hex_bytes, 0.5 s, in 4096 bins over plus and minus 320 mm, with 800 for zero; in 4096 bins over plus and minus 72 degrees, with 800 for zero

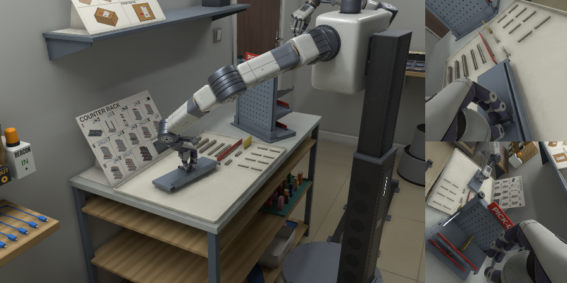R 411 323 2011, -13 98 15, -78 -1 -63, 13, tips 15 32 124, 23 61 125, 6 61 125, -10 40 66, -22 39 59. L -106 742 1436, 0 100 0, -50 0 -87, 5, tips 14 -35 124, 29 -53 125, 7 -58 125, -10 -41 57, -22 -42 51. Base. Camera 791, -1 40 92, 100 2 0

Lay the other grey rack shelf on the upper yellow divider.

800800800800800800DC58008008008008008008008008008008008008008008007FF7FB7EA800800800FFF80B7FB7FC800800800800800800800800800800800800800800800
